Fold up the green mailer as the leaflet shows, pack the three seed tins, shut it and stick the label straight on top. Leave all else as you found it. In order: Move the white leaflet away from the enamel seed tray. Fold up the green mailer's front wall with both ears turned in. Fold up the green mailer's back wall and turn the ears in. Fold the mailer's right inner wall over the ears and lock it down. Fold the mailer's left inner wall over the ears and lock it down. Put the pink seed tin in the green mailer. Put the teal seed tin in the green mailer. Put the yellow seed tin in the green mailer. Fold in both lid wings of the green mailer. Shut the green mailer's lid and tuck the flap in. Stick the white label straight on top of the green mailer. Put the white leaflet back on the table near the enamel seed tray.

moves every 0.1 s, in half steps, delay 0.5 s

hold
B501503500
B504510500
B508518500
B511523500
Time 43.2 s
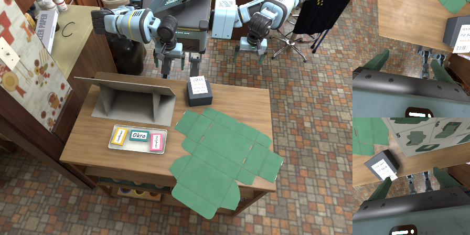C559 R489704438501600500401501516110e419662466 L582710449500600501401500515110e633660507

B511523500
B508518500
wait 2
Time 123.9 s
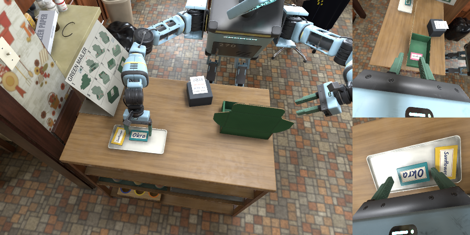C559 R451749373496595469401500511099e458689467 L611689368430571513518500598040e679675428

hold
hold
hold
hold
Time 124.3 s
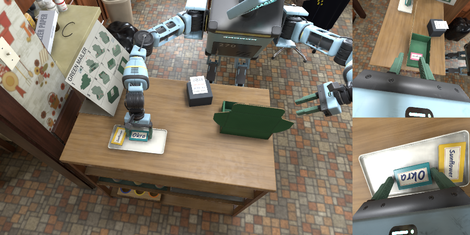C559 R451754373496595469401500511099e458692466 L611689368430571513518500598040e679675428

hold
R500448500
R503398503500498500500e503452505
R523388513500490500500
R551414526502480501500
R577450541500468500500
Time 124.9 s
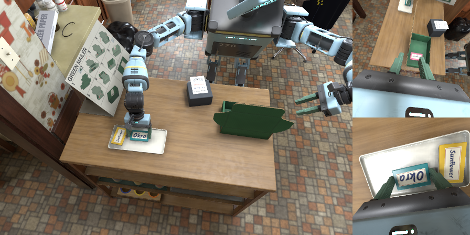C559 R451754373497595469401500511090e458693466 L611689368430571513518500598040e679675428

R601484552500458500500e472488544
R611500560500452500500e476492537
R614502558502452501500e485492527
R614502558503452499500
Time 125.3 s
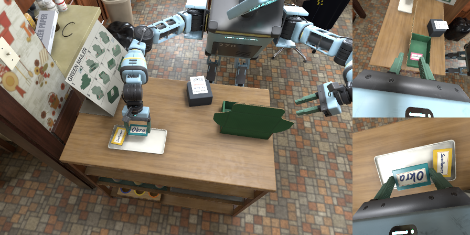C559 R454735375498595469400500506090e457683469 L611689368430571513518500598040e679675428

R615504561503452499500
R615500561501452498500
R613500560501452498500e503494497
R614502556501452498500e510488488
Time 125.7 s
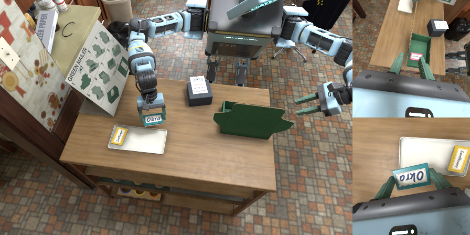C559 R476731386507595470403499475090e452681477 L611688368430571513518500598040e679675428

R619502549501454498500
R620502525500458500500
R621500496500460500500e557488432
R622500477503464499500e575486421
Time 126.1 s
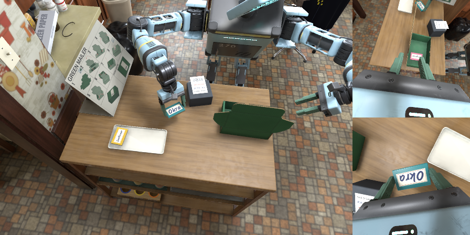C559 R497731397516595474415499447090e451681478 L611688368430571513518500598040e679676428

R620500470501466498500e583494421
R621500468500466500500e588504425
R618502470500466500500e592506432
R619502468498466499500e599508438
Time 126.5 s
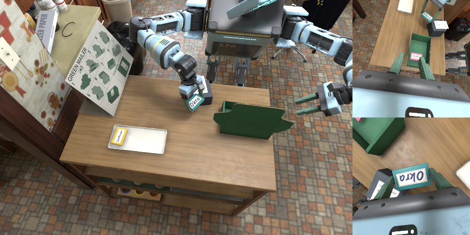C559 R526731406524595481441499419090e460678468 L611689368430571513518500598040e679675428

R611512472498468499500e601514445
R579552481498478499500e568532462
R541590488498490499500e535548475
R514602496501496498500e513550485
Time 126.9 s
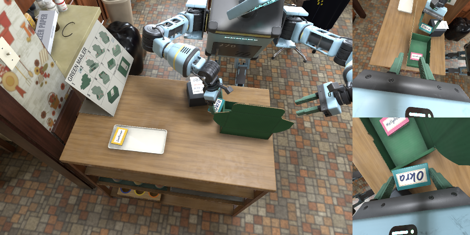C559 R549731401528595489461500408090e474678455 L611689368430571513518500598040e679676428

R503586499501500498510
R498552499500500500507
R498516499
hold
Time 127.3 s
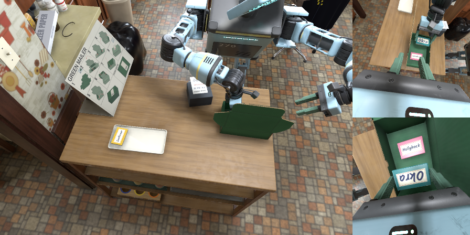C559 R572739395530595495483500401090e495684443 L612689368430571513518500598040e679675428

hold
hold
hold
R500446500
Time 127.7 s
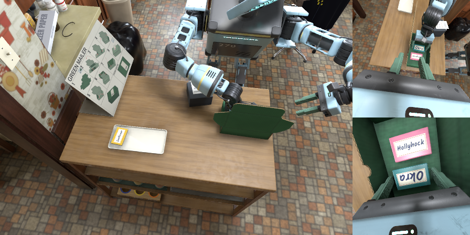C559 R573754394530595496484500401098e495690441 L611689368430571513518500598040e679675428

R497396501498504499475
R479392506496520499500e477436520
R457424512497538497500e455440532
R438456512497554497500
R427486513497560497500
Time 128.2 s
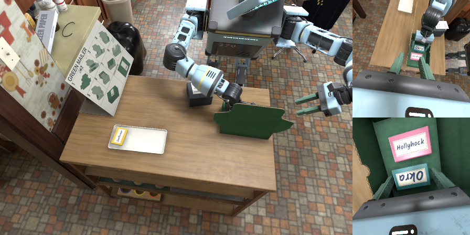C559 R573754394530595495484500401097e495690441 L611689368430571513518500598040e679675428

R424498514495564496500
R424498516495564496500
R423498518495564496500e450472547
R424498516495564496500e457474545
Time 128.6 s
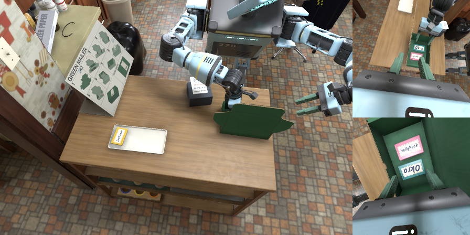C559 R567733396530595487465498406072e486676448 L611689368430571513518500598040e679675428

R423498518495566496500e462480543
R421500517497566495500e464486541
R421498517495564494500
R419498517495564496500
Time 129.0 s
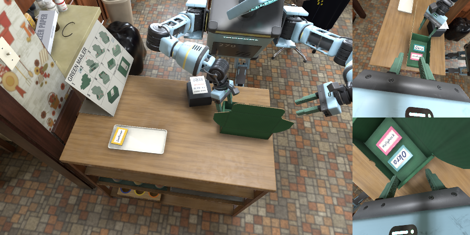C559 R551732399522593471426497433072e473671458 L611689368430571513518500598040e679675428

R408498513497560497500e460518536
R396500503497552497500e452530542
R386502483498532499500e455528545
R378502467e458526548
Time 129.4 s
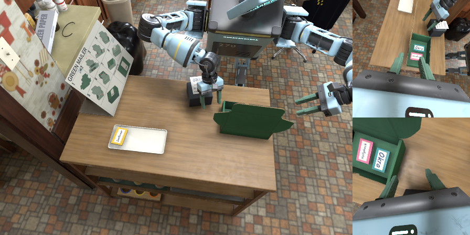C559 R534731403508591460403498475072e465668467 L611689368430571513518500598040e679676428

R378500460500502500500
R378500460
R379500458
R379500458499502502500e485516521
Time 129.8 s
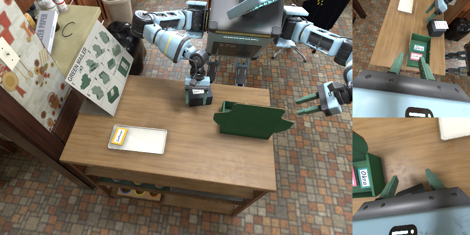C559 R516731405495590457401500513072e458671474 L611688368430571513518500598040e679675428

R379500458e493510510
R379500458e496514501
R378502460500502500500e500512492
R379500458
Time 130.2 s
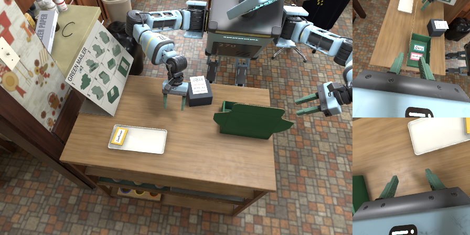C559 R490731397493590457402501518072e449678483 L611689368430571513518500598040e679675428

R379500458
R385504460
R408534467
R434562475
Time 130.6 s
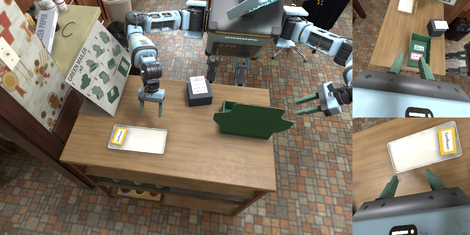C559 R460732388492590457402500519072e447682485 L611688368430571513518500598040e679675428

R466548487499502502500
R491518495
hold
R503500499
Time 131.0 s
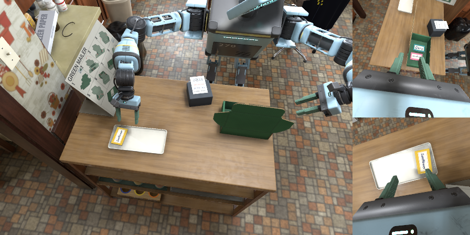C559 R437732380492590457402501520072e449684480 L611689368430571513518500598040e679675428

hold
R501506498500500500494
R500530500500504500500e503506499
R498556499500508500500e501514498
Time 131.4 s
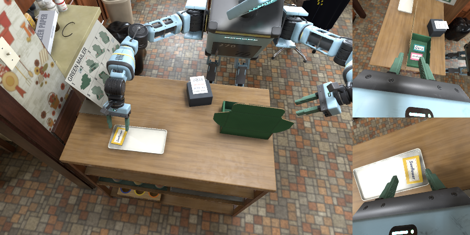C559 R428741377491590457402500521072e451690475 L611689368430571513518500598040e679675428

R498560499e501516496
R500548500500502500500e500518500
R500524500
R500508500
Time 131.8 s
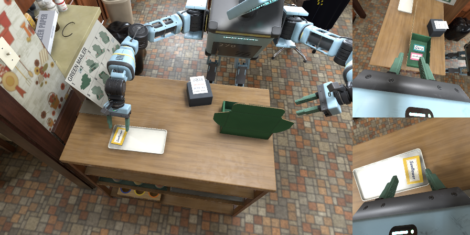C559 R428742377491590457402500521066e451690475 L611689368430571513518500598040e679675428

hold
R500500500500500500478
hold
hold
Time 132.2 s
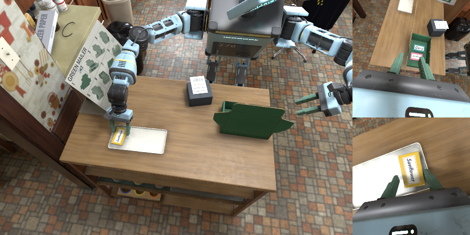C559 R428753377489590458403500524066e452694474 L611688368430571513518500598040e679675428

hold
hold
hold
R500448500
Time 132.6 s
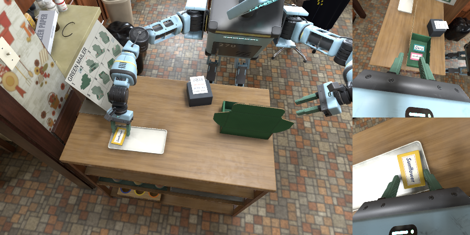C559 R428753377489590457403500524056e452694474 L611689368430571513518500598040e679675428

R504400501
R527386508
R551412518e492454527
R580450527e486462538
R604484534500498500500e483476541
R616498538
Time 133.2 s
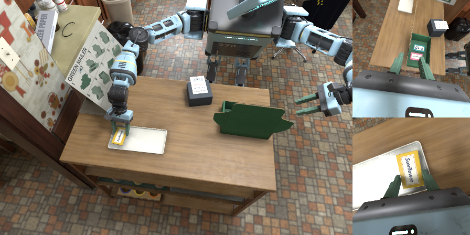C559 R427750377489590458403500524056e451692475 L611689368430571513518500598040e679675428

R618502539501498498500
R618502537501498498500
R618502537e504484501
R618500539501496498500e508480494
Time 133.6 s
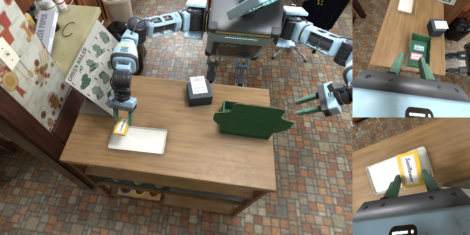C559 R438731380489590457403500524056e450683480 L611689368430571513518500598040e679676428

R618500539e512480487
R618500539e517480478
R618502539500498500500e524478470
R617500536500496500500e530476463
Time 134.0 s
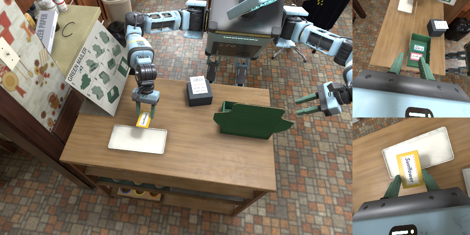C559 R466731389489590457403500523056e448680486 L611689368430571513518500598040e679676428

R617500536e536474457
R618498530e548472446
R620500518500498500500e561472437
R620502497e577476428
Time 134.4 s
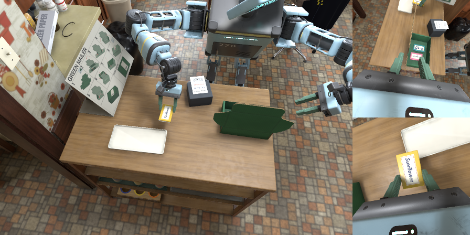C559 R492731398490590457402500521056e451675481 L611689368430571513518500598040e679675428

R619502480501498498500e590480425
R620500470501498498500e595486429
R620500470e602490435
R618498470500498500500e606494443
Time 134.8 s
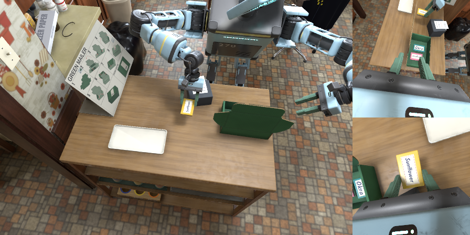C559 R514731404491590457402500520056e458671474 L611688368430571513518500598040e679675428

R618500470500496500500e607500452
R618500470e609506458
R616506471e607512466
R595534477
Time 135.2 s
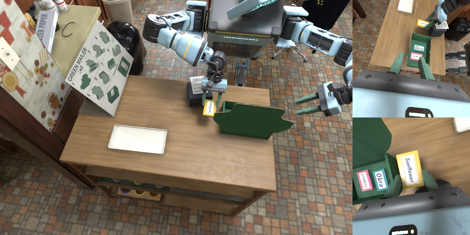C559 R540731401492590457402500519056e477666458 L611689368430571513518500598040e679675428

R568566483498498499500
R533582489
R508578496498498499510e515540486
R498548499e504522493
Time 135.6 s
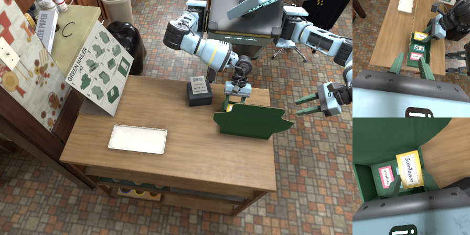C559 R566731394492590457401499517056e501666447 L611689368430571513518500598040e679676428

R497516501501500498500e501504498
Re498500499
hold
R500502500
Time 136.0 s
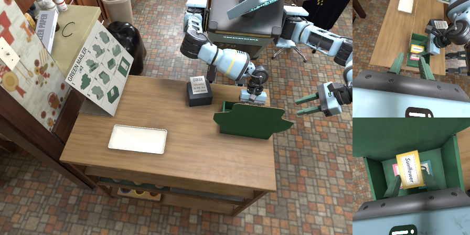C559 R581745390492590457401499517056e517676440 L611689368430571513518500598040e679676428

hold
hold
hold
R497446501499496502500 L502498501500498500500
